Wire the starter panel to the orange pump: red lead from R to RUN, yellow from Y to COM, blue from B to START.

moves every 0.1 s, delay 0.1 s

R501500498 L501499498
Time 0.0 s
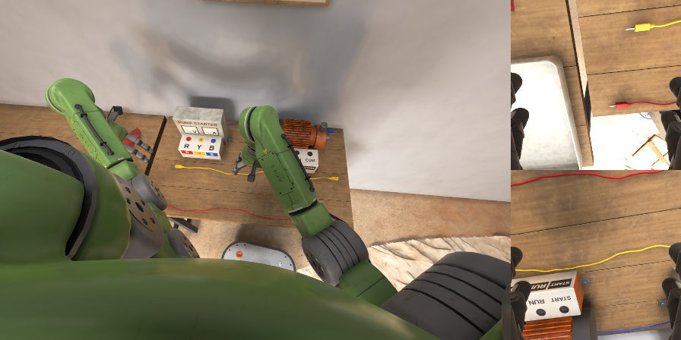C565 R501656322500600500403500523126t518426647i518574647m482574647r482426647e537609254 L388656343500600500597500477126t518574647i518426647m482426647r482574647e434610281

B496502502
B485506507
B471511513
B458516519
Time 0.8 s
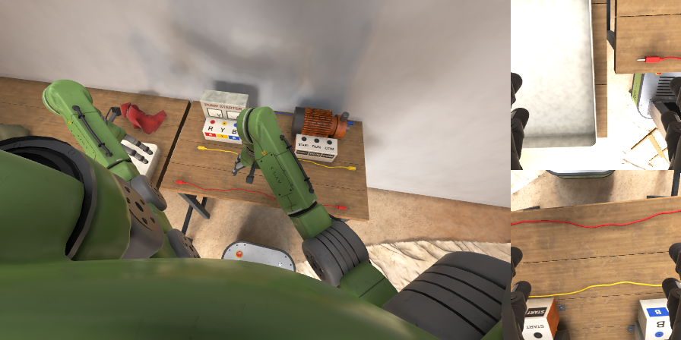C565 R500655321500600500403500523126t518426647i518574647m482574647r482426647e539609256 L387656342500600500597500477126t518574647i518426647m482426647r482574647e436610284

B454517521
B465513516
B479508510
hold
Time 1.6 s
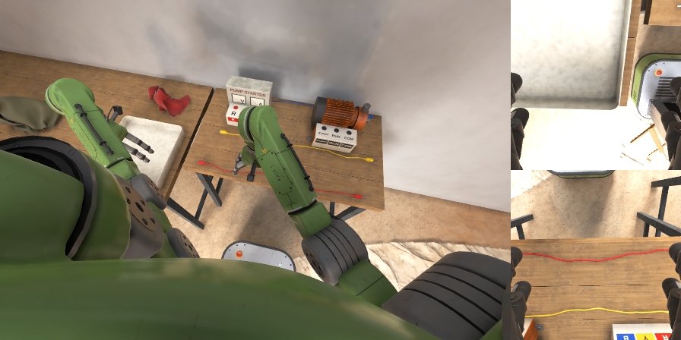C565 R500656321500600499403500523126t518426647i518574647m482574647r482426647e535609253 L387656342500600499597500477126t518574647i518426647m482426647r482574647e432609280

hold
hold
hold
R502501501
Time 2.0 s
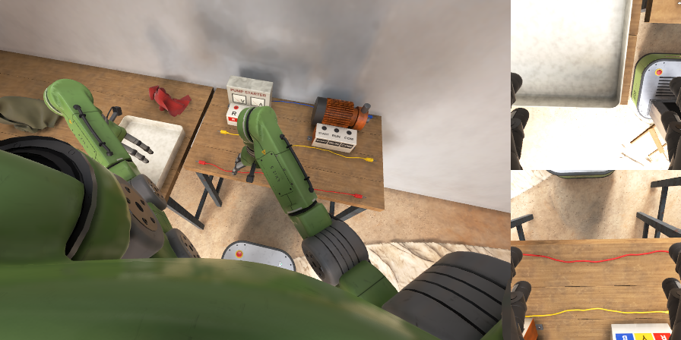C565 R500656322500600500403500523126t518426647i518574647m482574647r482426647e537609255 L387656342500600500597500477126t518574647i518426647m482426647r482574647e433610282

hold
hold
R500503497e499503504 L500502497e499503504
R500510497e499510504 L500509497e499510504
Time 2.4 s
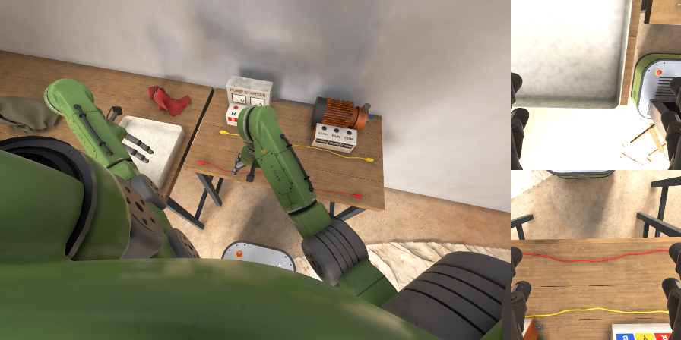C565 R500656322500600500403500523126t518426647i518574647m482574647r482426647e536609254 L387656342500600500597500477126t518574647i518426647m482426647r482574647e432609281

R501519498e499518504 L501519498e499518504
R501525499e499524504 L501525499e499523504
R501529499e499526504 L501528500e499525504
R501526499e499525504 L501526499e499525504
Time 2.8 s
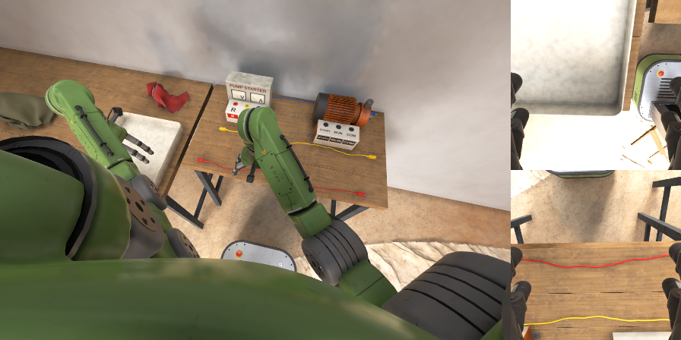C565 R500657322500600500403500523126t518426647i518574647m482574647r482426647e536608254 L387657342500600500597500477126t518574647i518426647m482426647r482574647e432609281

R501523498e499524504 L501523498e499524504
R501518498e499521505 L501518498e499521504
R501512498e499515505 L501511498e499514504
hold
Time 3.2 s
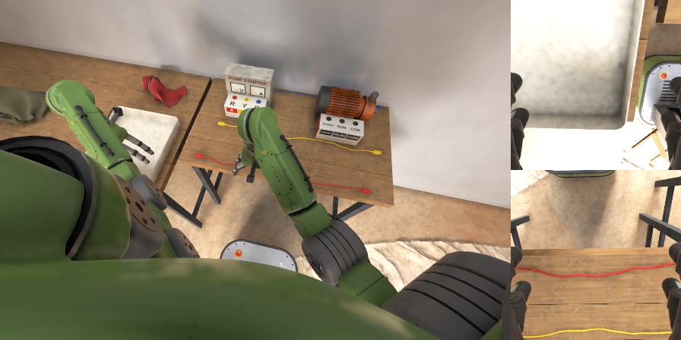C565 R500656322500600500403500523126t518426647i518574647m482574647r482426647e536609254 L387657342500600500597500477126t518574647i518426647m482426647r482574647e432609281

hold
hold
hold
hold
R505500506503499497500t500505500i500495500m500495500r500505500 L501500499500501501500t500494500i500506500m500506500r500494500
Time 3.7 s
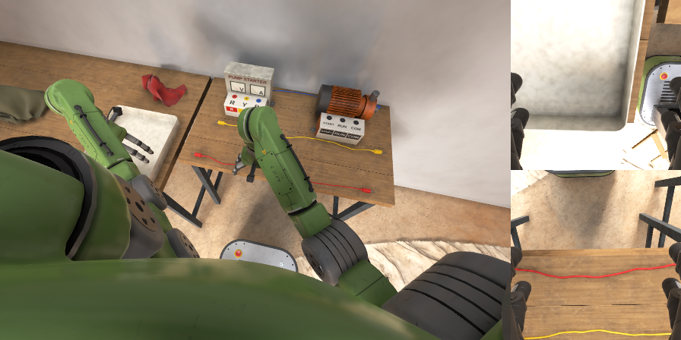C565 R500656322500600500403500523126t518426647i518574647m482574647r482426647e536610254 L387656342500600500597500477126t518574647i518426647m482426647r482574647e432610281

R511499516507498494500t500511500i500489500m500489500r500511500 L501500498500502501500t500489500i500511500m500511500r500489500
R522496531512496488500t500511500i500489500m500489500r500511500 L504500499501504501500t500489500i500512500m500512500r500489500
R533491544518494483500t500509499i500489499m500489499r500511499 L506500500501507502500t500491500i500511500m500511500r500489500
R542481555522491477500t500506500i500489500m500489500r500511500 L510500502500509502500t500494500i500511500m500511500r500489500
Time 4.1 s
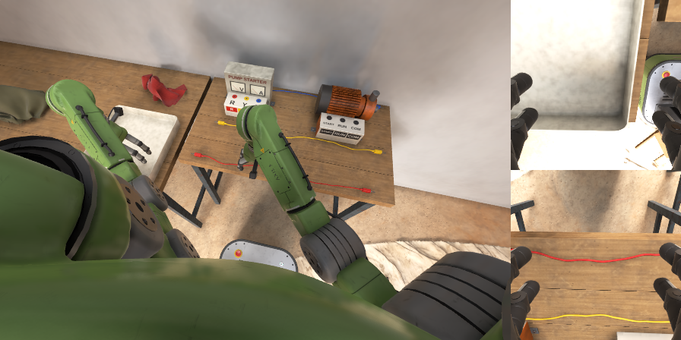C565 R505656329509599509402507520111t518436647i518563647m482563647r482437647e535610256 L387656342499600500597501474111t518564647i518437647m482437647r482564647e433610281

R547473560524489473500t500505500i500489500m500489500r500511500 L513501504500510502500t500495500i500511500m500511500r500489500
R549462560525489470500t500506500i500488500m500488500r500512500e497500513 L514501505500511502500t500495500i500511500m500511500r500489500
R548455557524488469500t500507500i500489500m500489500r500511500e499500510 L515501506500512501500t500493500i500511500m500511500r500489500
R545447552522488467500t500508500i500489500m500489500r500511500 L516501506500512501500t500492500i500511500m500511500r500489500
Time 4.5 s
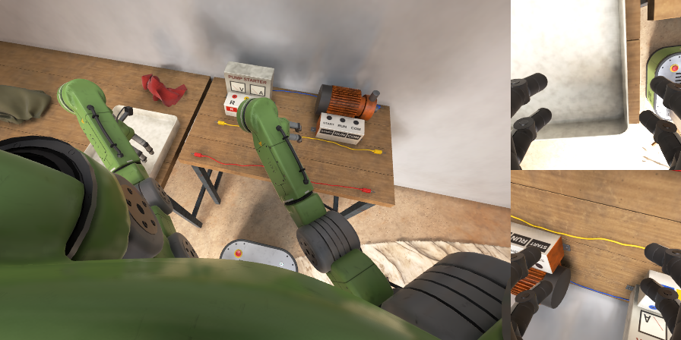C565 R524645354539583541408537513089t518445647i518550647m482550647r482450647e534610260 L392657344496600501592504461090t518556647i518450647m482450647r482550647e436612280

R543442548519488465500t500508500i500488500m500488500r500512500 L516501506500512501500t500491500i500512500m500512500r500489500
R539435544518488462500t500509500i500488500m500488500r500512500 L517502506500511500500t500491500i500512500m500512500r500488500
R535432540516488460500t500509500i500488500m500488500r500512500 L517502506500511500500t500491500i500512500m500512500r500488500
R529431534513488458500t500509500i500488500m500488500r500512500 L517502506501511500500t500492500i500512500m500512500r500488500
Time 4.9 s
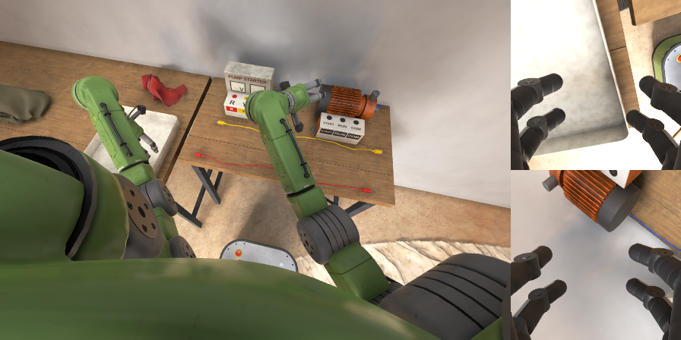C565 R543620376561543567433573514065t518455647i518536647m482536647r482464647e535610263 L398657347495600501584505445065t518545647i518464647m482464647r482537647e438613280

R524433530510488457500t500511500i500489500m500489500r500511500 L517502506501512500500t500489500i500511500m500511500r500488500
R519439525507489457500t500512500i500494500m500494500r500506500 L518502505500512500500t500488500i500506500m500506500r500494500
R514444522504490456500t500512500i500496500m500496500r500504500e511500510 L518502505500512501500t500487500i500504500m500504500r500495500
R509453519501491455500t500502499i500497499m500497499r500503499e512499509 L518502504500511500500t500496499i500506498m500506498r500494498
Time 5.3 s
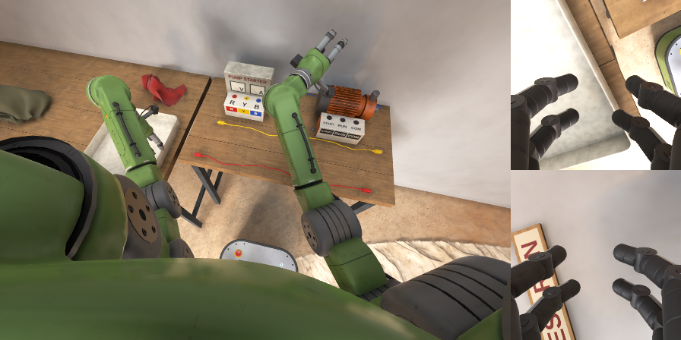C565 R553591390560496580483597517038t518469647i518523647m482523647r482477647e538611266 L405658350495600502573505432039t518532647i518477647m482477647r482523647e440614280

R506463516499492455500t500508497i500485495m500485495r500515495e513500508 L518503504500511500500t500487495i500521492m500521492r500479492
R504476514496492456500t500503500i500499500m500499500r500501500e514501506 L518503504500512500500t500496500i500500501m500500501r500501500
R503486514493493456500i500503501m500503501r500497501 L517503504499512500500t500491498i500508497m500508497r500492497
R504497512490494457500t500500501i500505502m500505502r500495502 L518502503499511500500t500502502i500490503m500490503r500510503
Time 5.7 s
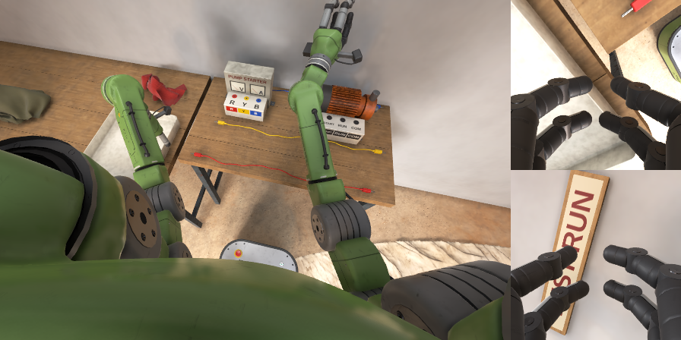C565 R555575398538467586541590516021t518477645i518514644m482514644r482486644e543611268 L413659353495600503561506421014t518519644i518489643m482489643r482511643e443616279

R506508510488494457500t500502501i500503501m500503501r500497501 L517503503500511500500
R510520507485494458500t500502500 L517503503500512500500r500508503
R513530504483495459500 L517503502500512500500
R518540500481495460500i500501500m500501500 L517503502500511499500
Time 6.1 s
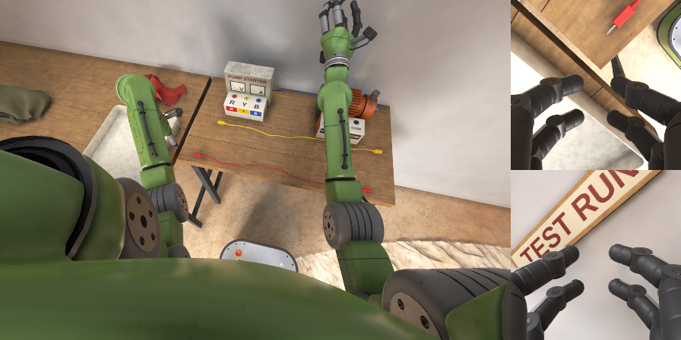C565 R557577404510469594585552508026t518478647i518520647m482520647r482480647e549610267 L420660354495600503547505412024t518521646i518480646m482480646r482520646e444616279

R521549495478494461500 L517504501500511499500
R526557488476493463500 L517504501499512500500
R529563481475493465500 L516504500499512500500
R533568473473492467500 L515504500500511499500
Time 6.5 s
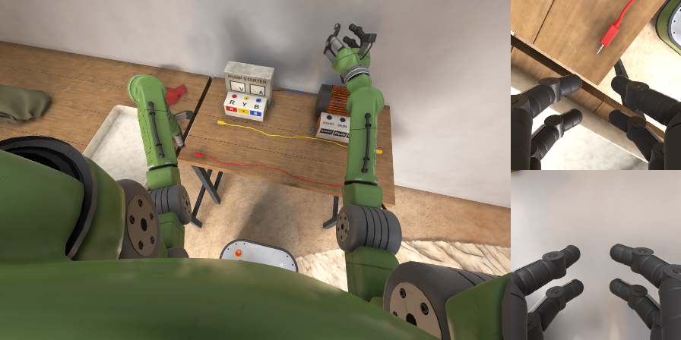C565 R564597403492498600600501508026t518479646i518521647m482521647r482480647e554607263 L427662356496600503531504405025t518521646i518479646m482479646r482521647e446617279

R533568465471490469500 L515505500500511499500
R533568456470489471500e510502496 L515505499499512499500
R532564450471488474500e508506496 L514505499499512500500e501502506
R530561443471487477500 L513505498499511500500
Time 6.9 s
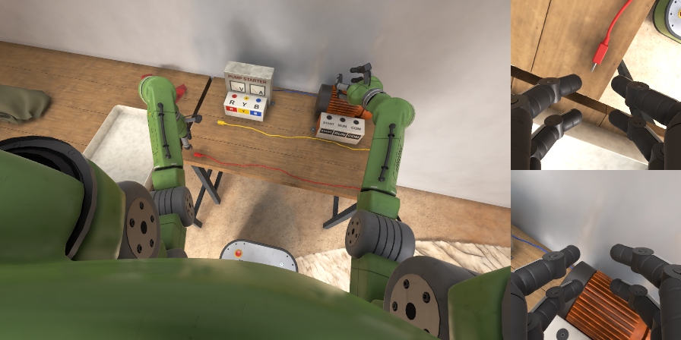C565 R578626389488542590589464528026t518479646i518521647m482521647r482480647e558607259 L433663356497600503515503401025t518521646i518479646m482479646r482521647e448618279

R527556438470486479500 L512505498500511499500
R523551433469484481500 L511506498500511499500
R520546429469483483500 L510506498499512499500
R518540424468481485500 L509506497499512499500
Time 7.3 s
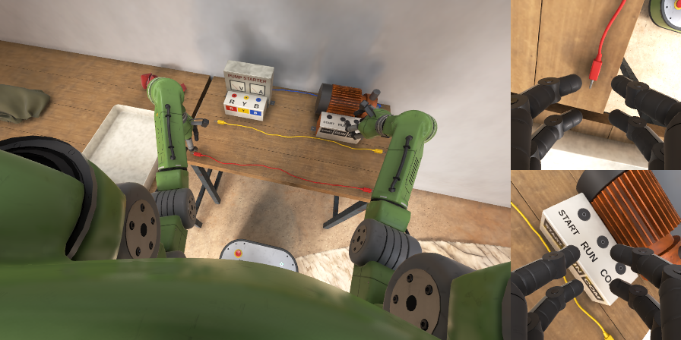C565 R590651363491578562567458562026t518479646i518521647m482521647r482480647e559606254 L438665356498600502498502400025t518521646i518479646m482479646r482521647e449619278

R515535422468479486500 L508507497499511499500
R512525427470478489500 L506507496499509499500
R509518436473480492500 L504505497499508499500
R506510454479485495500 L502504497499506499500
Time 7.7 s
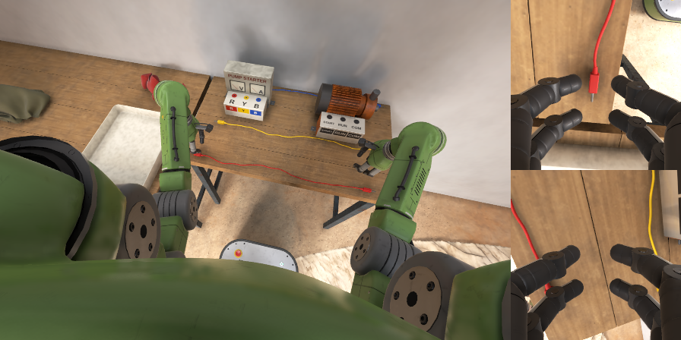C565 R596666331496598522538481590026t518479646i518521647m482521647r482479647e558605250 L442667355499600501483501402025t518521646i518479646m482479646r482521647e449620278

R503505472487491497500e503497507 Le500506506
R500502487494496498500 L500501498500501500500
R499499496498498499500 L500500499
hold
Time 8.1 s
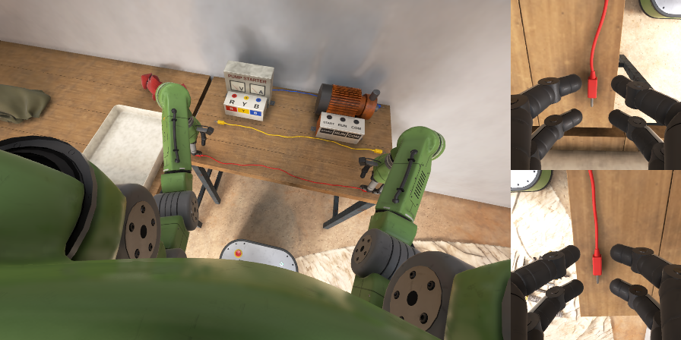C565 R598669316500600501523499597026t518479646i518521647m482521647r482479647e558604249 L442669355500600500477500403025t518521646i518479646m482479646r482521647e449622278

R499499499500500500500
R499500499
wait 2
L499500498
R499501498 L499500497
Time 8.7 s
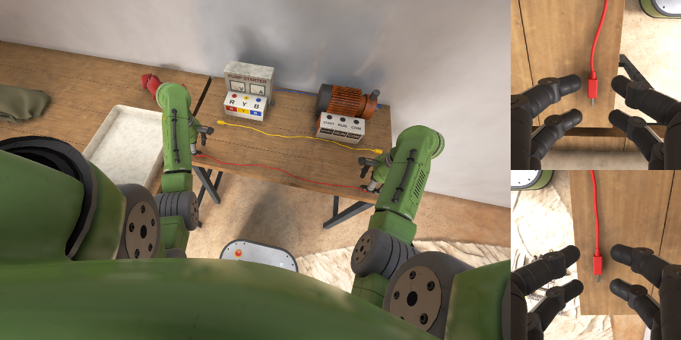C565 R598669317500600500523500597026t518479646i518521647m482521647r482479647e558604249 L442669355500600500477500403025t518521646i518479646m482479646r482521647e449622278

hold
R499500498
L500500499
hold
R501505499e503508506 L501506499e500499505
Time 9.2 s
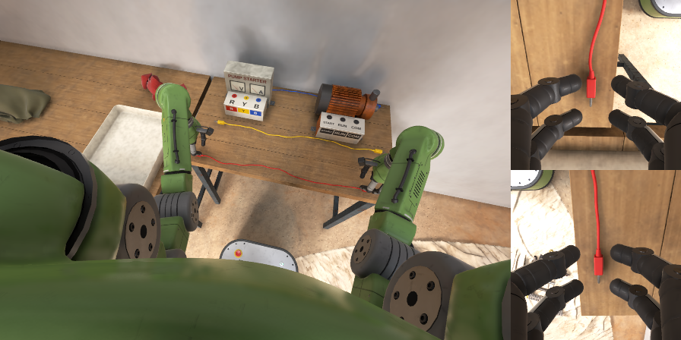C565 R598669316500600500523500597026t518479646i518521647m482521647r482479647e558604249 L442669354500600500477500403025t518521646i518479646m482479646r482521647e449622278

R502515499 L502515500500501500500
R503525498500501500500 L503523501
R504527498 L503526501501501500500
R503526498 L503526501
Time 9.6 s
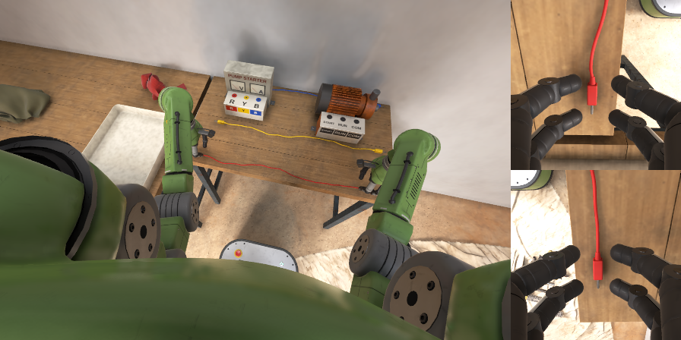C565 R599674317500600500523500597026t518479646i518521647m482521647r482479647e558607250 L443674355500600500476500403025t518521646i518479646m482479646r482521647e450623278

R501521498 L502522499
R500517499 L501517499
R500516498 L500515499
R500513498 L500512499
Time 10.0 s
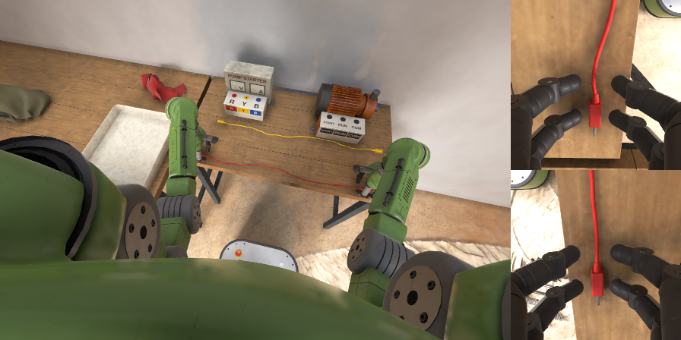C565 R600683316500600500524500597026t518479646i518521647m482521647r482479647e559611250 L444683355500600500476500403025t518521646i518479646m482479646r482521647e450626277

Re503513505
Re502511504 L500505498e500500504
Rt500504500i500495500m500495500r500504500 Lt500496500i500504500m500504500r500496500
hold
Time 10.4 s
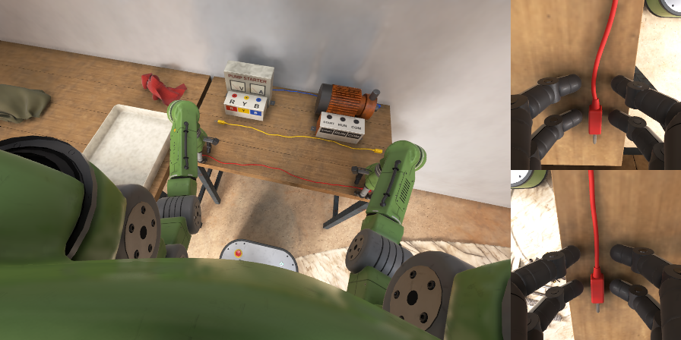C565 R600685317501600501524499597026t518479646i518521646m482521646r482480646e559613251 L444685356500600501476501403025t518521646i518479646m482479646r482521646e450627278

Rt500504500m500495500 Li500504500m500504500
Rt500504500i500495500m500495500r500504500 Lt500495500i500504500m500504500r500496500
Rt500504500m500495500r500504500 Li500504500m500504500r500496500e499506505
Rt500504500i500495500m500495500r500504500 L500505499500500500500i500504500m500504500r500496500
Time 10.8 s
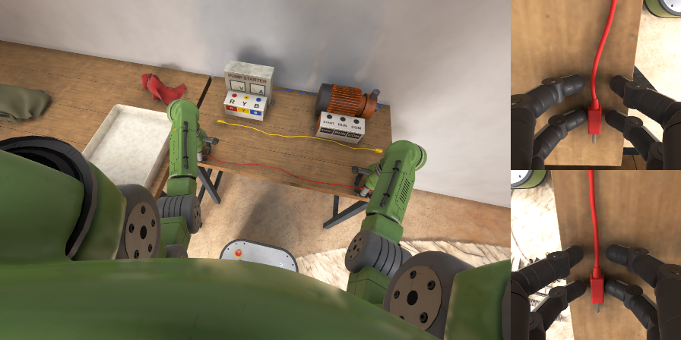C565 R600685317500600501524499597017t518483646i518516646m482516647r482483646e559614251 L444685356500600500476500403020t518519647i518483646m482484646r482517646e450627278

Rt500504500i500495500m500495500r500504500 Lt500495500i500504500m500504500r500496500
Rt500504500i500495500m500495500r500504500 Li500504500m500504500r500496500
Rt500504500i500495500m500499500r500499500 Lt500495500i500504500m500499500r500501500
Rt500504500i500495500 Lt500494500i500504500m500499500
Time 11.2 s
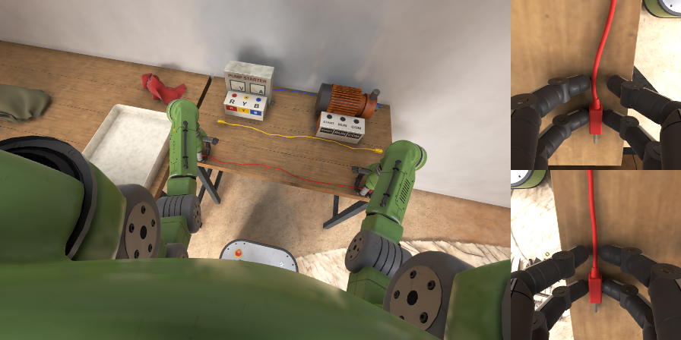C565 R600685317501600501524499597007t518488646i518511646m482512647r482486647e559614251 L444685356500600500475500403012t519516647i518488646m482487647r482514647e450627278

Rt500504500i500495500 Li500504500
Rt500504500i500495500 Lt500494499i500504500
Rt500505500i500495500 Lt500494499i500505500
Rt500506500i500494500 L501505500t500494500i500505500
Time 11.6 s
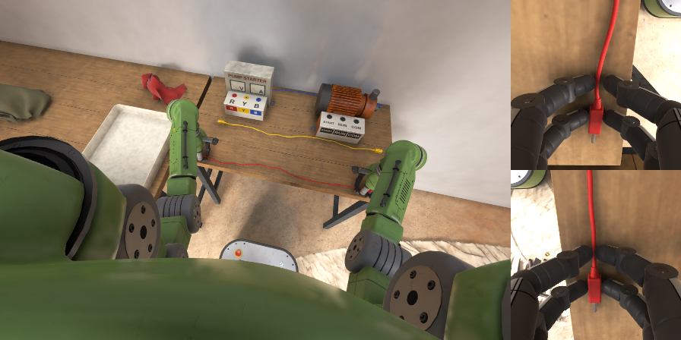C565 R600685318500600501524499597001t518491647i518507647m482513647r482484647e559614251 L444685356500600500475500403005t519513647i518492646m482486647r482515647e450627279

Rt500507499i500493499 Lt500495500i500505500
Rt500509496i500489495m500490497r500509497 Lt500494500i500505500
Rt500522488i500470482m500472486r500528487 Lt500493499i500506499
Rt500532478i500456466m500459471r500541473 Lt500492499
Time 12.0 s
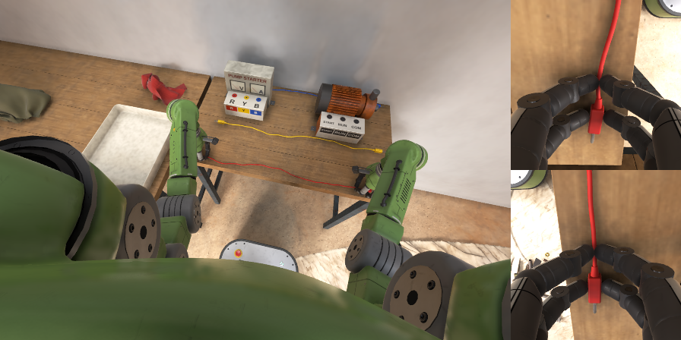C565 R601685318500600501524499597000t518492648i518507648m482511647r482485646e559614251 L444685356500600500475500403000t518510648i518495648m482486646r482515646e450627279

R498506498t500535475i500453460m500456466r500544468 Lt500490496i500512495m500508497r500492497
Ri500456462r500543469 Lt500477488i500530482m500527487r500473487
Rt500532477i500457463 Lt500467478i500544465m500540473r500460474
Rm500457467 Lt500464474i500547459m500542468r500457469
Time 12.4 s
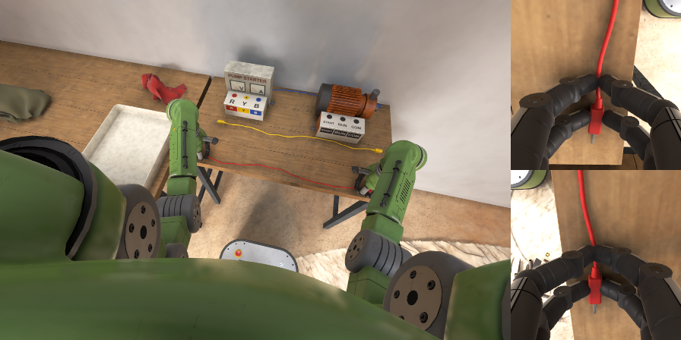C565 R600685317500600501524499597000t518494646i518503646m482510646r482488645e559614251 L444685356500600500475500403000t518509648i518495648m482489646r482513646e450627279

Lt500464475i500547460m500542469
Rt500533477 Lm500541470
Lr500458470
hold
hold
